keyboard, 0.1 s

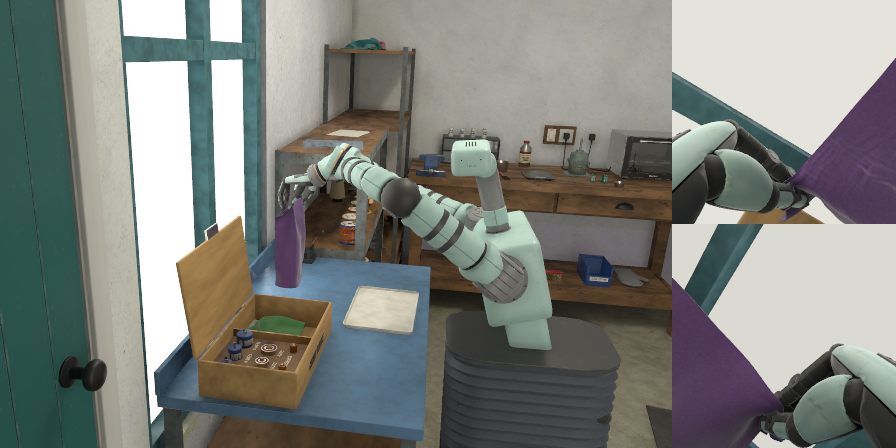R -98 458 1798, -28 95 -14, -96 -27 11, 0, tips 14 32 105, 18 40 105, 5 39 105. L -128 420 1594, -36 93 -3, 89 33 -31, 0, tips 13 -33 106, 18 -41 105, 6 -42 107. Base. Camera 758, 1 28 96, 100 -3 0

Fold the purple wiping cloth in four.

R> a1 r3 w2 i2 e1 j1 L> a2 f4 w2 q1
